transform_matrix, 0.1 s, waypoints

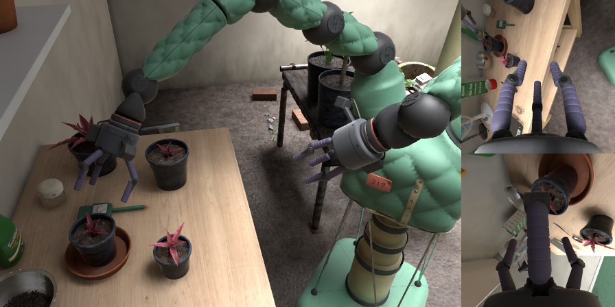R 748 -490 179, 69 3 -73, -72 -4 -69, 102. L 474 -140 234, 12 -70 -70, -97 8 -24, 45. Camera 1054 93 741, -63 -47 -61, -59 81 -1
right matrix: 0.053 -0.725 0.687 0.748 -0.999 -0.041 0.034 -0.490 0.003 -0.688 -0.726 0.179; gripper: 0.102
left matrix: -0.221 -0.968 0.116 0.474 -0.710 0.078 -0.700 -0.140 0.669 -0.237 -0.705 0.234; gripper: 0.045

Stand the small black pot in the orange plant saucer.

right matrix: 0.055 -0.727 0.685 0.747 -0.998 -0.042 0.036 -0.490 0.003 -0.685 -0.728 0.184
left matrix: -0.220 -0.969 0.115 0.474 -0.712 0.079 -0.698 -0.140 0.667 -0.235 -0.707 0.233; gripper: 0.044
